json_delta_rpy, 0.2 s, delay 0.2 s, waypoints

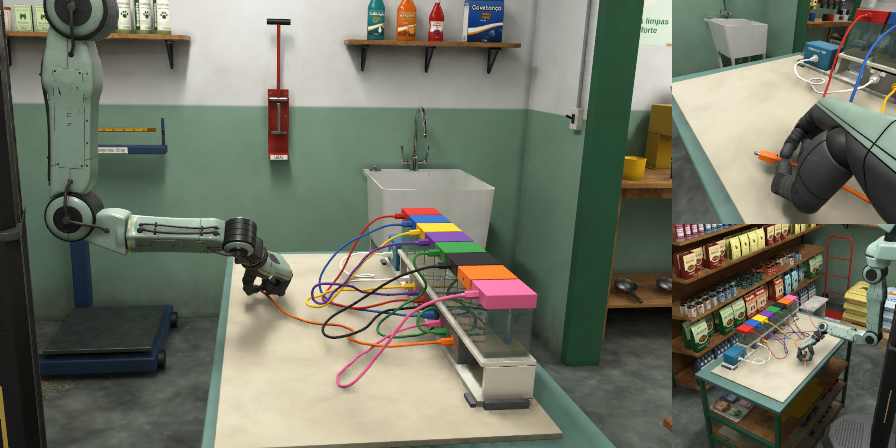R 448 69 32, -12 49 -87, 97 25 0, 0, tips 22 45 129, 25 65 131, 8 52 86, -13 49 76. Base. Camera 31 -1440 595, 37 90 -24, 93 -37 2

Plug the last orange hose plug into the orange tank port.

{"arm": {"position": {"x": -0.4, "y": 1.3, "z": -9.1}, "rotation": {"roll": 0.1, "pitch": 0.2, "yaw": 0.1}, "thumb": {"thumb_x": 0.0, "thumb_y": 3.7, "thumb_z": -2.0}, "index": {"index_x": 0.7, "index_y": -4.1, "index_z": -2.9}, "middle": {"middle_x": 0.0, "middle_y": 0.0, "middle_z": -1.0}, "ring": {"ring_x": 0.0, "ring_y": 0.2, "ring_z": 0.0}}}
